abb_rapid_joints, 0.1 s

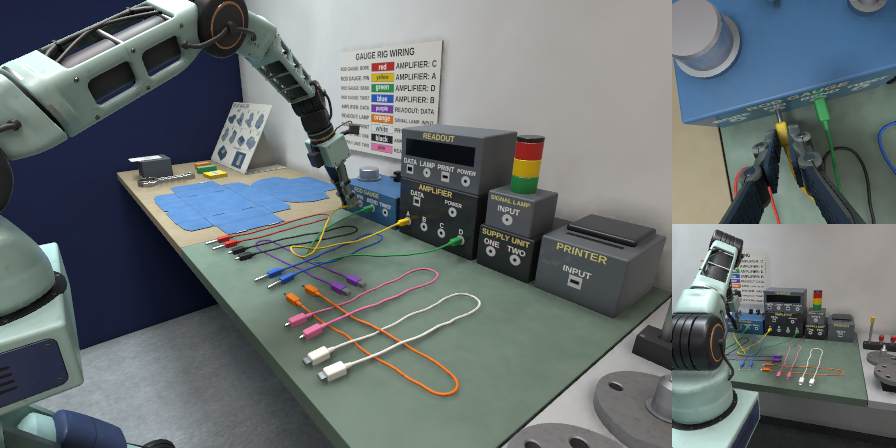R joints -10 58 26 63 -43 46 47, 725 255 58, 39 0 -92, 0 -100 0, 12. Torso joints 305. Base. Camera 131 -537 355, 54 77 -35, 81 -58 -3
MoveAbsJ [-10.3,58.1,25.9,63.4,-43.0,46.1,47.4], vmax, fine, tool0;
g_MoveTo 11.8;
Set_torso [304.6];
Set_base [0.0,0.0,0.0];

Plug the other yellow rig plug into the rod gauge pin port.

MoveAbsJ [-10.5,59.1,25.9,61.4,-42.9,46.7,46.6], vmax, fine, tool0;
g_MoveTo 0.1;
Set_base [0.2,0.0,0.0];
